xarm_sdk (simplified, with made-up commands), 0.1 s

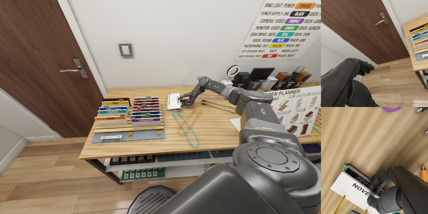R 531 -481 39, 51 78 -36, -18 -31 -93, 9, tips 15 36 125, 24 60 126, 7 60 126, -10 42 56, -22 42 51. L 271 340 477, 0 0 -100, -100 0 0, 96, tips 15 12 123, 21 -106 124, 4 -106 125, -13 -107 122, -28 -104 102. Base. Head -30 44. Camera 76 -42 580, 60 -36 -71, -50 -87 1
right.set_servo_cartesian([530.9, -481.0, 38.9, -111.0, -1.3, -32.8])
right.set_gripper_position(79)
right.move_thumb(14.7, 35.9, 124.8)
right.move_index(23.9, 60.1, 125.6)
right.move_middle(6.5, 59.6, 125.8)
right.move_ring(-10.4, 42.1, 56.2)
right.move_little(-21.9, 41.7, 51.0)
left.set_servo_cartesian([271.4, 340.1, 476.9, -180.0, 0.2, -90.1])
left.set_gripper_position(850)
left.move_thumb(15.0, 12.0, 123.1)
left.move_index(21.1, -105.7, 124.2)
left.move_middle(4.0, -106.2, 125.3)
left.move_ring(-12.6, -106.9, 121.5)
left.move_little(-28.2, -104.4, 102.2)
base.move(0.0, 0.0, 0.0)
head.move(-29.7, 43.9)

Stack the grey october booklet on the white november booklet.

right.set_servo_cartesian([530.1, -482.4, 38.8, -111.0, -1.3, -32.8])
right.set_gripper_position(77)
right.move_thumb(14.9, 36.0, 124.8)
right.move_index(23.9, 59.8, 125.6)
right.move_middle(6.6, 58.7, 125.7)
right.move_ring(-10.5, 42.3, 55.8)
right.move_little(-21.6, 41.8, 51.1)
left.set_servo_cartesian([271.4, 340.3, 476.9, -180.0, 0.2, -90.1])
base.move(-0.1, -0.2, 0.0)
